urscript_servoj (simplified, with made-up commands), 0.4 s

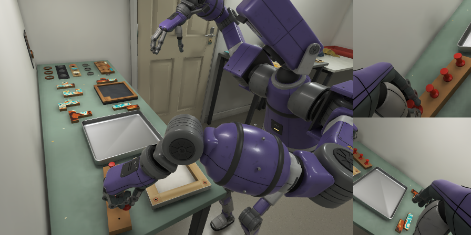R joints 71 126 -6 117 121 -70 20, 372 -362 277, 0 0 -100, 100 0 0, 96, tips 15 -12 123, 21 106 124, 4 106 125, -13 107 122. L joints 123 23 -77 63 75 -65 12, 709 67 74, 0 0 -100, -88 47 0, 3, tips 15 -37 124, 23 -54 125, 6 -56 125, -10 -40 63. Torso joints 300. Base. Camera 794 345 481, -49 -69 -53, -85 52 10
right: servoj([1.2417, 2.1971, -0.0964, 2.0449, 2.1108, -1.2200, 0.3477])
right: rq_move(0)
right: set_thumb([0.015, -0.012, 0.123])
right: set_index([0.021, 0.106, 0.124])
right: set_middle([0.004, 0.106, 0.125])
right: set_ring([-0.013, 0.107, 0.122])
left: servoj([2.1508, 0.3984, -1.3352, 1.1009, 1.3174, -1.1264, 0.2122])
left: rq_move(246)
left: set_thumb([0.015, -0.037, 0.124])
left: set_index([0.023, -0.054, 0.125])
left: set_middle([0.006, -0.056, 0.125])
left: set_ring([-0.010, -0.040, 0.063])
set_torso([0.300])
set_base([0.000, 0.000, 0.0000])

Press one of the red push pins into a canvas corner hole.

left: servoj([2.1435, 0.6436, -1.3520, 1.6558, 1.2426, -1.2096, 0.5423])
left: rq_move(255)
left: set_thumb([0.016, -0.045, 0.121])
left: set_index([0.022, -0.048, 0.123])
left: set_middle([0.006, -0.050, 0.122])
left: set_ring([-0.010, -0.040, 0.059])
